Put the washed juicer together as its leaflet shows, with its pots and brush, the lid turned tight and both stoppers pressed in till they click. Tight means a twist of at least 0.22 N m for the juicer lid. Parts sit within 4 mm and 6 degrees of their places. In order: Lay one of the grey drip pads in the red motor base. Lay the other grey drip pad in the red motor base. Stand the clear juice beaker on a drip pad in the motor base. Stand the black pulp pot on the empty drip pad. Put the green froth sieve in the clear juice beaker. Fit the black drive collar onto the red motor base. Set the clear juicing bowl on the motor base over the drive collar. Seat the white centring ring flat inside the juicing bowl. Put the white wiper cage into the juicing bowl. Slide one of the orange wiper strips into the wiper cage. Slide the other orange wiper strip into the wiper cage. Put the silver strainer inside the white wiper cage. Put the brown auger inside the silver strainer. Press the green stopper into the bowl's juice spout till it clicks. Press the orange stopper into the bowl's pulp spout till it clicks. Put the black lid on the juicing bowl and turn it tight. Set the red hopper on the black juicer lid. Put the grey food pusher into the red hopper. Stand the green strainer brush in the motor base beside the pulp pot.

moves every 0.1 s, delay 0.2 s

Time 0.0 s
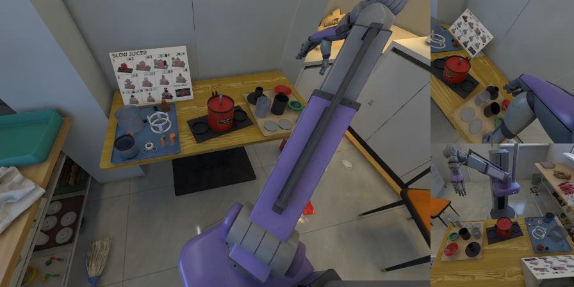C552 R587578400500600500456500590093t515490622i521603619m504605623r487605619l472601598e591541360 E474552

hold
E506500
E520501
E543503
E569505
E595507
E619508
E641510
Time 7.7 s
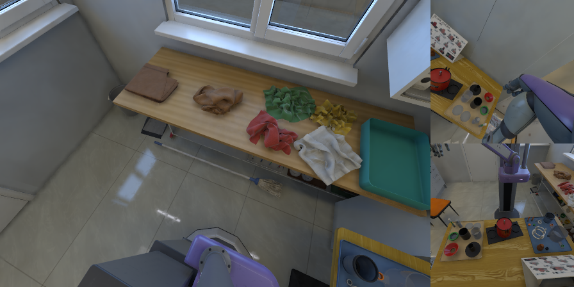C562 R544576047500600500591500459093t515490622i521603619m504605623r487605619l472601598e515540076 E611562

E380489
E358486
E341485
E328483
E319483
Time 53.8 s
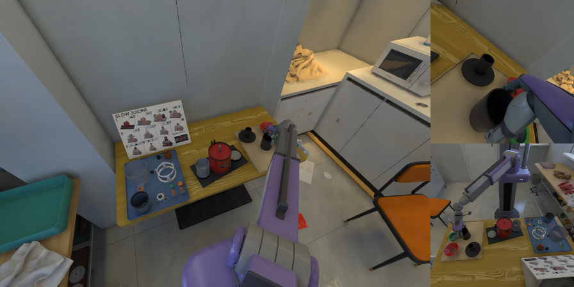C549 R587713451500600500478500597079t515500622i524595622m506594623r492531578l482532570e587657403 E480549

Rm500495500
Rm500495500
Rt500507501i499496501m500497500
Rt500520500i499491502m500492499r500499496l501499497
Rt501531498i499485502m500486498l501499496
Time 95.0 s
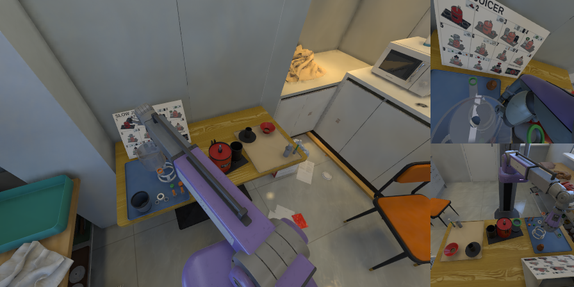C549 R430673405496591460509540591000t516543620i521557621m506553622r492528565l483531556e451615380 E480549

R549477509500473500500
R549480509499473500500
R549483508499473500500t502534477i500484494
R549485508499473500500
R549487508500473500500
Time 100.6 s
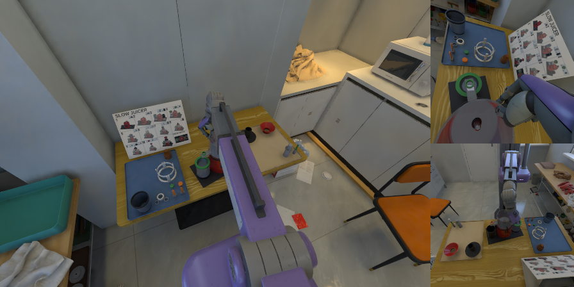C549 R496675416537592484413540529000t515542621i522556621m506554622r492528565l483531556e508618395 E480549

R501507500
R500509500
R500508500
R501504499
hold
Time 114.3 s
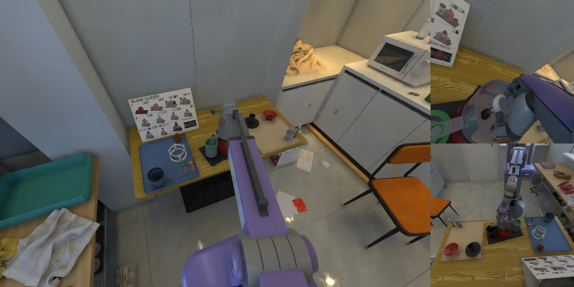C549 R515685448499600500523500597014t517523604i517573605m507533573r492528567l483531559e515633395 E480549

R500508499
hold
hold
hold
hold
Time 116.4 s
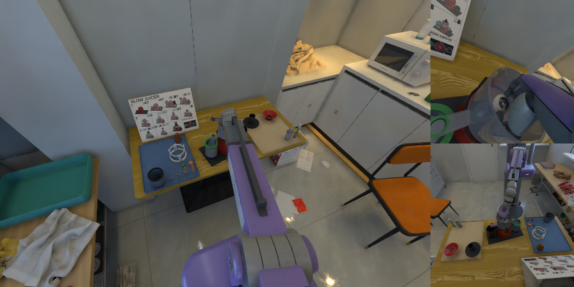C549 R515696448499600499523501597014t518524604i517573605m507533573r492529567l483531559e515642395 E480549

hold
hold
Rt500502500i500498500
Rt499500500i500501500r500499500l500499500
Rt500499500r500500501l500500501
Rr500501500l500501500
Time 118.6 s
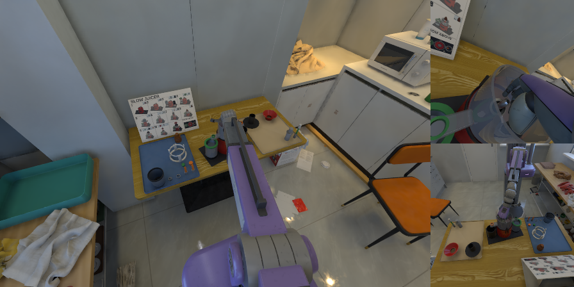C549 R515697448499600499523501597023t516519611i516580617m507534582r491531575l483531567e515642395 E480549

Rm500499496r500499496l501500496
Rm500499496r500499496l501500496
Rt499488500i498514498m500503508r500501506l499501509
Rt500492497i498515500
Rt501497496
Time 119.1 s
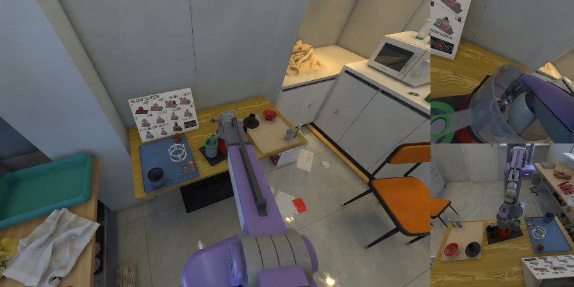C549 R515697448499600499523501597012t516525609i517571615m507533577r492529570l483531561e515643395 E480549

Rt501501496
Rt501502498l500501501
Rt501503498
Rt500501500i501497500
Rt500505499i501491498m500499498r500499497l501500498
Rt501508498i502485496m500498496r500499496l502499496
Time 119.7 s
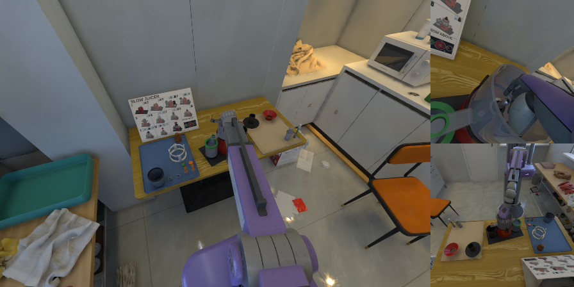C549 R515697447499600499523501597022t517523604i515585615m507536586r492531578l482532570e515643395 E480549

Rt501509497i502487496m500498496r500499496
Ri501492497m500498496r500499496l502499496
Rt500495502i499511499m500502504r500501503l499501504
Ri499510494
Ri500504495
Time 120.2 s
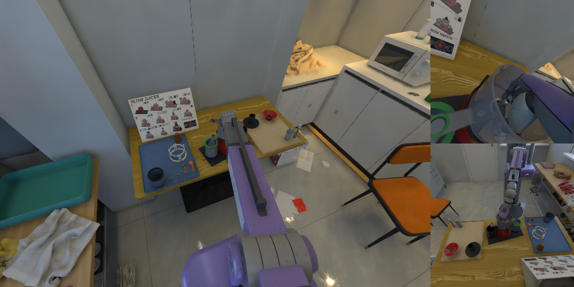C549 R515697447499600499523501597007t518531602i517572611m507534582r492530575l483531566e515643395 E480549

Rt500497500i501494495
Rt500499499i500502500
Rt500504498i501497498m500500499r500500498l501500499
Rt500508498i501494497m500498496r500499496l502499496
Rt500506498i501494497
Rt500504499i500496498m500498496r500499496l502499496
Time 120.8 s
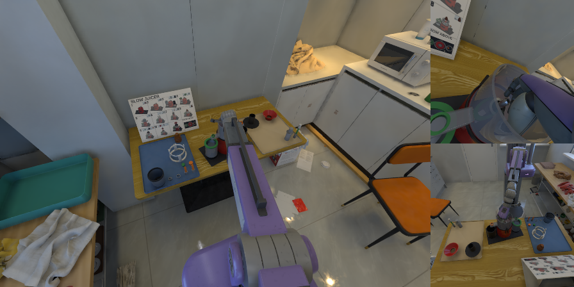C549 R515697447499600499523501597013t518528603i517575605m507536586r492531578l482532570e515643395 E480549

Rt500503499i500497499m500498496r500499496l502499496
Rt500492502i500500502m499502505r499501503l499502505
Rm499503505r499501503l499502505
hold
Rm500501502r500500501l500501502
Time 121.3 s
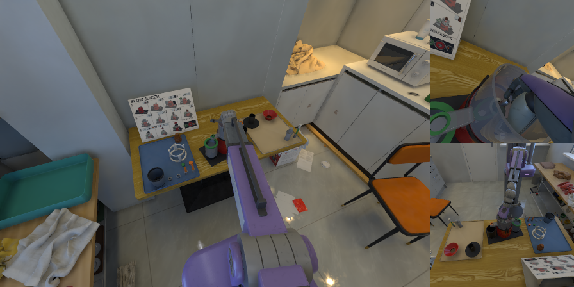C549 R515697448499600499523501597010t518528603i518570604m506535585r491531577l482532568e515643395 E480549

hold
Rt499499501
R501495499m500501501l500500501
R501488499
R501478499
R500469500
R500463499
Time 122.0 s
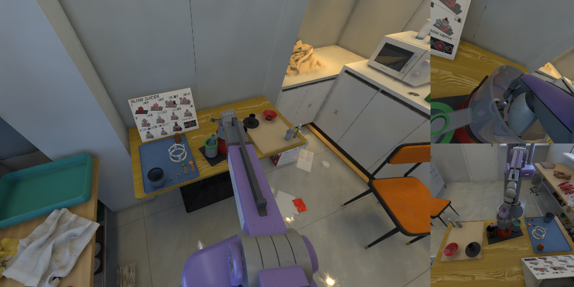C549 R515694447499600499523501597014t517525604i518570605m506537587r491531578l482532570e515639395 E480549

R500461500
R501462499
R501465500t500501500
R501473499
R500486500
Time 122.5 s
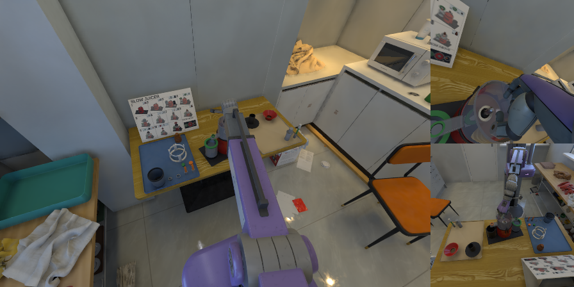C549 R515677448499600500523501597014t517525604i518570605m506537587r491531578l482532570e515625395 E480549

R500496499
hold
hold
R500499499496505498500t500496500i499504500
R500499499492511497500t500493501i499507500
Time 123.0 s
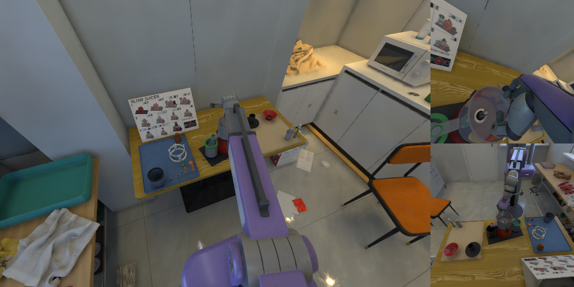C549 R515672447499600499523501597013t517525604i518570605m506537587r491531578l482532570e515622395 E480549

R499498499489516496500t499491503i498509502
R500498499488517497500
R499498498488516497500
R500500498488516496500
R500505498488516496500
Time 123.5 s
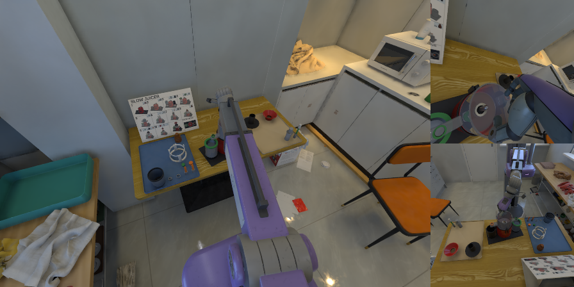C549 R515672446502598483545515588027t516516607i516580607m506537587r491531578l482532570e508619404 E480549

R500510499489514497500
R500515499493509498500
R500517499497504499500
R500513499
R501509499
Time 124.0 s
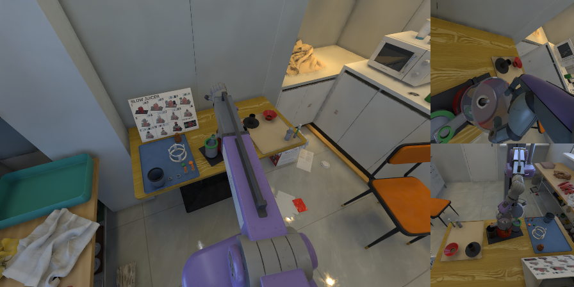C549 R514677446501595469561524575028t516516607i516580607m506537587r491531578l482532570e504622413 E480549

R501504499500500500500
R501501499
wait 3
Rt496506501i502498502
Rt497510501
Ri502498502
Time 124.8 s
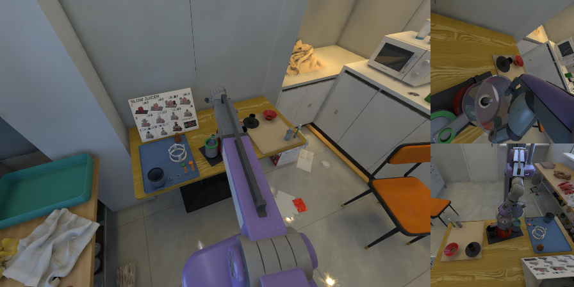C549 R514680445501595469562524575027t516516607i516580607m506537587r491531578l482532570e504624413 E480549

Ri502497502
Rt499502501i502497502
Rt499501501i502497502
Rt499501501i502497502
Ri502497501
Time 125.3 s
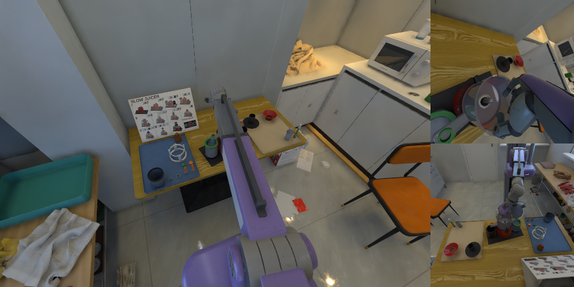C549 R514680445501595469561524575016t512525609i519576610m506537587r491531578l482532570e504624413 E480549

Rt499501500i501497501
Rt499502500i500497501
Ri500497501
Ri500497501
Rt500502501i500497501
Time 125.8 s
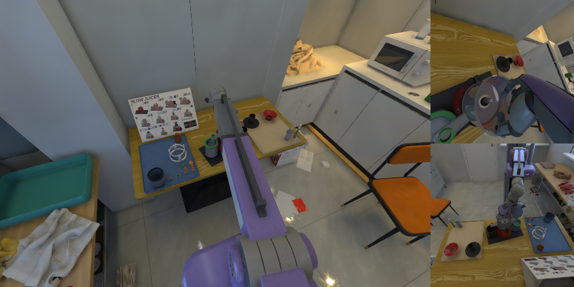C549 R514680445501595469561524575011t511528610i521571613m506537587r491531578l482532570e504624413 E480549

R502501499498500496500t500502500i500497501
R504505498496499490500t500502500i500497501
R505509498495498487500i500497501
R504513498495498489500t500502500i500497501
R503515498497499493500t500502500i500497501
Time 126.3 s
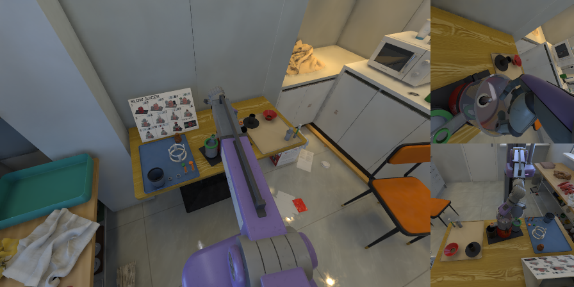C549 R516681445511593465563521575006t511530610i521566614m506537587r491531578l482532570e500627415 E480549

R501515499t500502500i500497501
R501512499500500499500i499497500
R501510499t499501501i499497501
R501506499t499500501
Rt498499502i500500501
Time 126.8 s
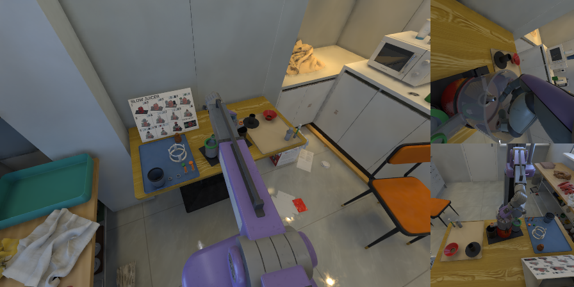C549 R517688445517591462564519575001t511533610i520561615m506537587r491531578l482532570e498634416 E480549

Rt498499502i501502501
Rt497498503
Rt497498503i500502501
Rt497498504
Rt498497504
R501500499500499500500t498497504i500501501
R501501500500493498500t499497503i500501501
R502502501501486495500t499497502i500501501
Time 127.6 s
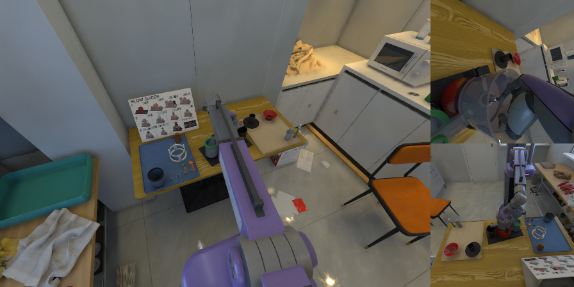C549 R517689445517591462563519575006t505529617i521563617m506537587r491531578l482532570e498635416 E480549

R503503501502481494500t499497501i500502501
R504504500502480494500i500502501
R504504500502480494500i500502501
R503504500502480493500i500502501
R503503500502482494500i500502501
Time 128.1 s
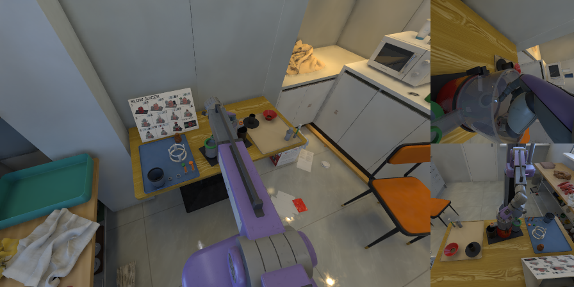C549 R518691446533589470544514589011t503525620i521566619m506537587r491531578l482532570e498638409 E480549

R503503499501485495500i500502501
R503502499501490497500i500502501
R502501499501494498500i500502501
R501500500500497499500i500503501
Ri500503501
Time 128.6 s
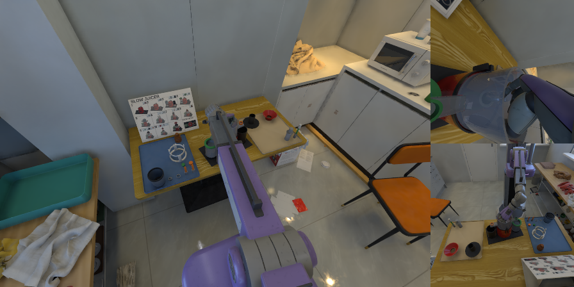C549 R520692446547586482522509597013t503525620i521569621m506537587r491531578l482532570e499641403 E480549

Ri500503501
Ri500503501
Ri500503500
Ri500503500
Ri500503500
R500498498499503502500i500501500
R499497497498509504500
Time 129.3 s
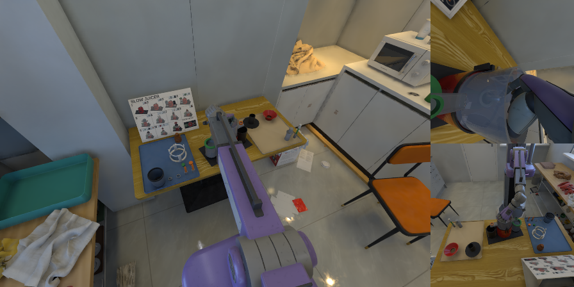C549 R520692447548586482520509598017t503525620i521576622m506537587r491531578l482532570e499641403 E480549

R497496497496515506500
R497496497495518507500
R497496497494518508500
R498496497495517508500
R498497497496514506500
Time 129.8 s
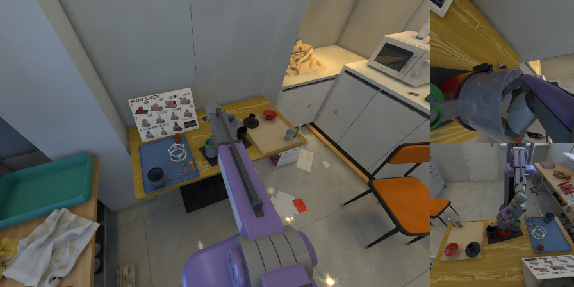C549 R518691445536588470537516591017t503525620i521576622m506537587r491531578l482532570e498638410 E480549

R498501498497509503500
R499504498
R500505499499501501500
R501505499
R501505499
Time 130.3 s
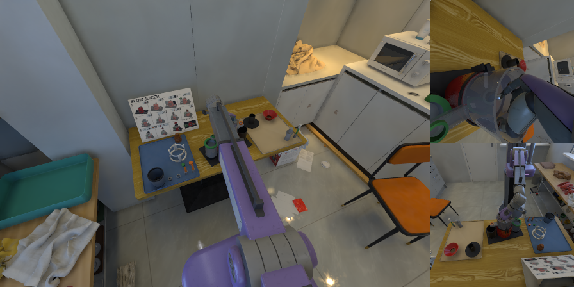C549 R517692444524589460551524583017t503525620i521576622m506537587r491531578l482532570e499637415 E480549

R501504499
R501503500i500498500
R501502500i501497500
hold
Ri501497500
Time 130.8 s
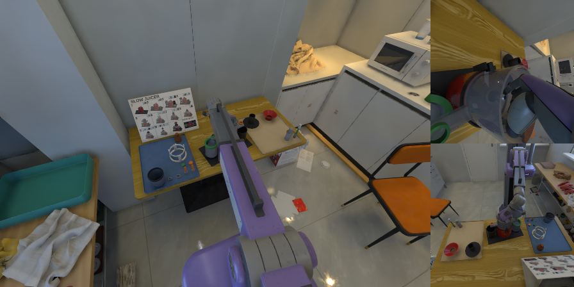C549 R517694444523589460551525583017t503525620i520576622m506537587r491531578l482532570e499639415 E480549

R500500499i501497500
hold
Ri501497500
hold
R500499499i500497500
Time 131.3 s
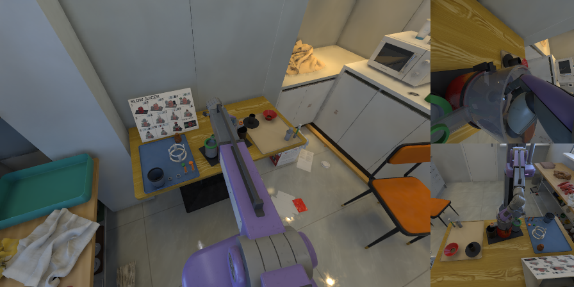C549 R517695444523589460551524583016t503525620i521575622m506537587r491531578l482532570e499639415 E480549

R500496499
R500494498i499498500
R498495498i499499500
R497498498i499503500
R498501498i500504500
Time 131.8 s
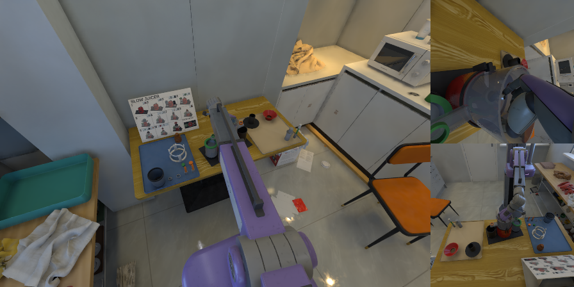C549 R517693444523589460550524583015t503525620i521573622m506537587r491531578l482532570e499638415 E480549

R500503499i500504500
R501504499i501502500
R502504500
hold
hold
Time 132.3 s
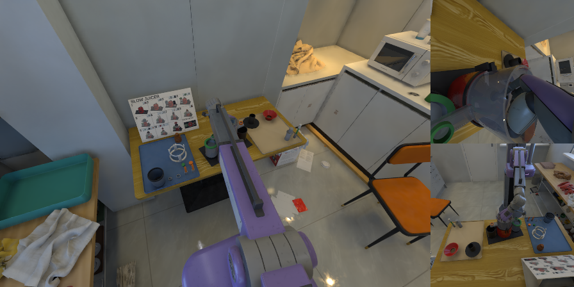C549 R516695443523589460550525583017t503525620i521577622m506537587r491531578l482532570e499639414 E480549

Ri500499500
Ri499497500
hold
Ri499497500
Ri500501500
R501496499i501503500
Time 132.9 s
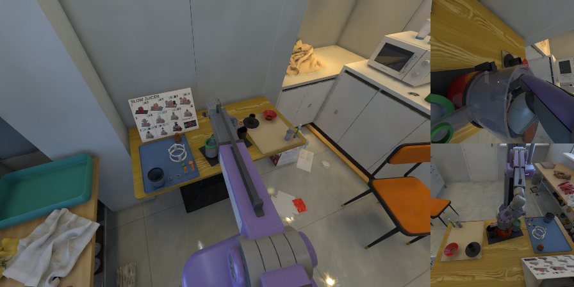C549 R516695443523589460550525583016t503525620i520574622m506537587r491531578l482532570e499640415 E480549

R503491499i501504500
R503482500
R503473500
R502466500
R501463499
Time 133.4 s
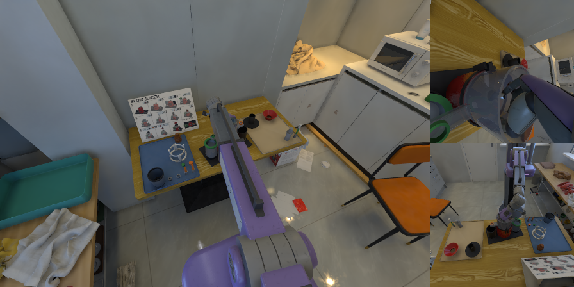C549 R517691444523589460550524583018t503525620i521578622m506537587r491531578l482532570e500635415 E480549

R501464499
R501464499
R501465499
R501467499
R500475500
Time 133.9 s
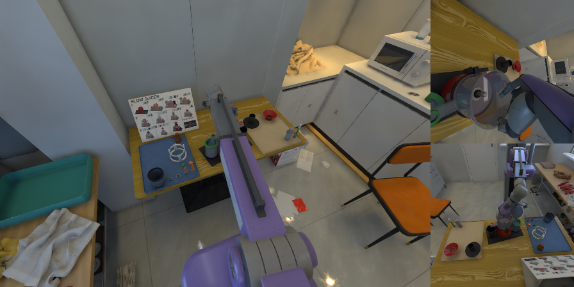C549 R518674444523589460550524583018t503525620i521578622m506537587r491531578l482532570e500620414 E480549

R500487500
hold
R501499499
hold
hold
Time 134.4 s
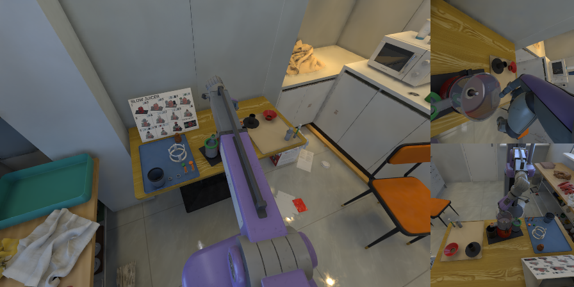C549 R517666444523589460550525583018t503525620i521578622m506537587r491531578l482532570e500615415 E480549

Rt501493502i500509499m500503504r500501501
Rt502475504i500527494m499520517r498509515l500502506
Rt506454497i500543484m497557528r495540535l494521527
Rt510449485i500538482m498577517r495574531l488557530
Rt508465484i500526482m499572498r498589504l487582504
Rt505482487m500540489l490567484
Rt502491492m501519491l497535480
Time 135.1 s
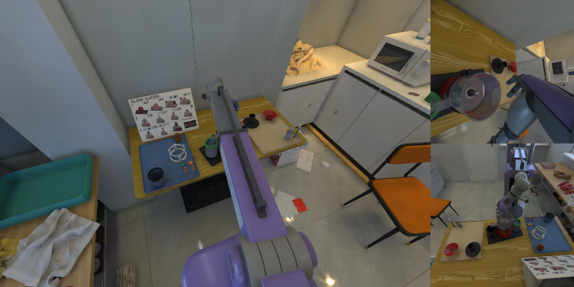C549 R517666444523589460550525583093t513472614i521625604m503613613r486601615l470585603e500615415 E480549

Rt502496495i500502498m500507495r501509493l501511489
Rm500504498l502505494
R497500498501501500500t500501500i500499502m500498502r500498502l502500500
R482502496503503501500t500505503i500495505m500494506r500494506l502496505
R466503493506506501500t500509506i500491508m500490509r500491509l503492509
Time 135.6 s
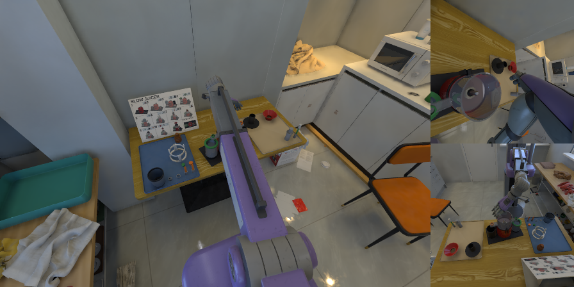C549 R517666444523589460551524583093t515463605i521630599m504631604r488632600l469622580e499615414 E480549

R453505492508509502500t500509508i500489509m500489509r500489509l502491509
R447506491509510502500t500512508i500489509m500489508r500489509l501496504
R445508491509510503500t500510506m500495504r500494504l501496503
R445509490509510503500t500503502m500496503r500495503l500497502
R446513490509510503500i500497502
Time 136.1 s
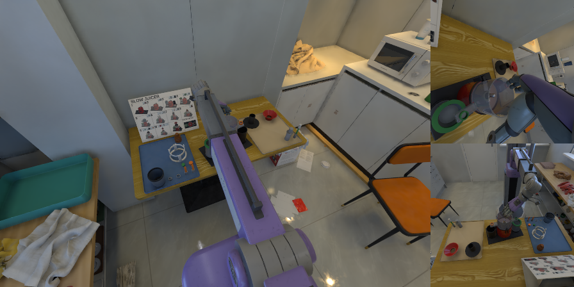C549 R495669441516594469561516578093t515477615i521616612m504616616r488617613l471612590e481617409 E480549

R447516490509510503500t500499499l500499501
R449520491508509503500t500501500
R450522491508509503500i500499501
R451526491508509503500t500505502i500497502m500498501
R452528491508509503500t500502500i501500500m500499500
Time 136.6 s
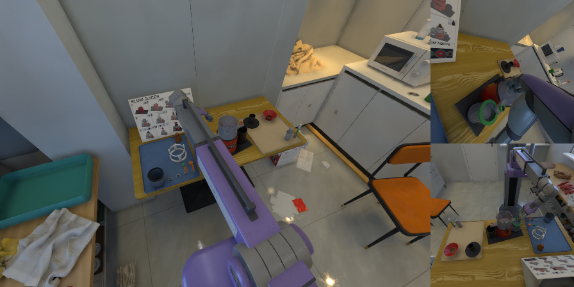C549 R469678437508598481573508568093t515479617i521613614m504615617r488614614l472610592e459626403 E480549

R454530492507508503500i500500499
R455531492507508502500i500501499m500501500
R456532492508508502500
R456533492508508503500
R462534493506507503500
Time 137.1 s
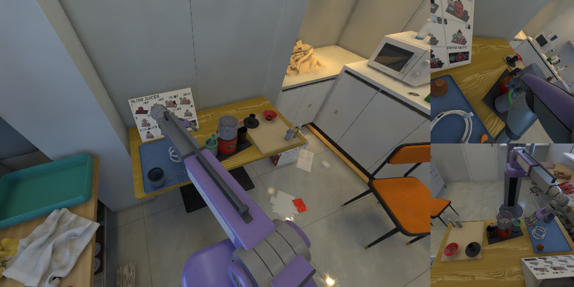C549 R446693434503600493582502558093t515482617i521612614m504614618r488614614l472610592e438640398 E480549

R471533494504505502500
R484528496503503501500
R494521498
R501513499
R502507500
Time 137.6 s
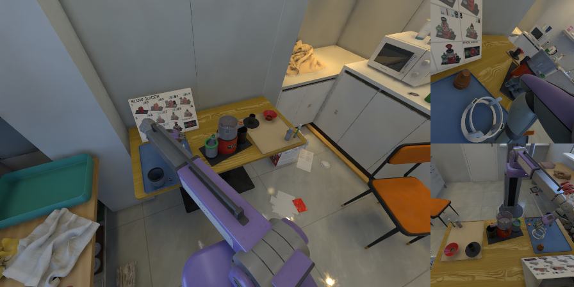C549 R433708432500600500586499551093t515481617i521612614m504614618r488614614l472610592e427653395 E480549

hold
R501500500
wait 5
R502498499
hold
hold
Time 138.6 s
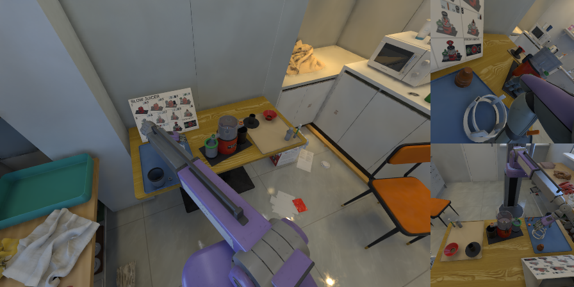C549 R433711432500600500586500551093t515481617i521612614m504614618r488614614l472610592e427655395 E480549

hold
R502508500
R502517499500499500500
R502519499
R502513499
hold
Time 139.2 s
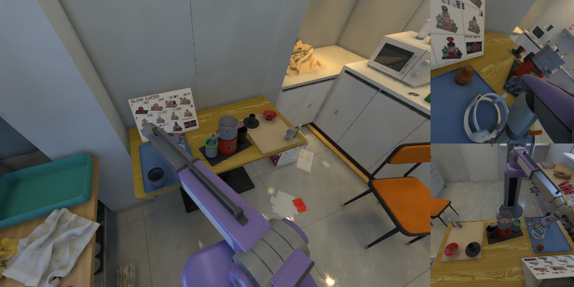C549 R434715432500600500585500552093t515481617i521612614m504614618r488614614l472610592e427660395 E480549

hold
hold
Rt500501501i500499501m500497501r500499501l500498502
Rt500504503i500495503m500494503r500496503l500494505
Rt500508505i500492505m500491505r500493505l500492506
Rt500511504i500490505m500489504r500490504l500491506
